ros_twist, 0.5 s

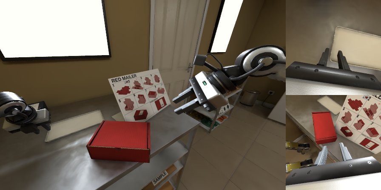R 413 -132 1084, 31 61 -72, 95 -13 30, 40. L 477 458 921, 39 24 -89, 52 -86 0, 28. Base. Camera 132 -3 1259, 90 -2 -43, -3 -100 0

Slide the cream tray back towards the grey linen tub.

right_twist: {linear: {x: 0.000, y: 0.000, z: 0.000}, angular: {x: 0.00, y: 0.00, z: 0.00}}
right_gripper: {position: 0.040}
left_twist: {linear: {x: -0.001, y: 0.000, z: -0.071}, angular: {x: 0.00, y: 0.00, z: 0.00}}
left_gripper: {position: 0.028}
cmd_vel: {linear: {x: 0.000, y: 0.000}, angular: {z: 0.000}}
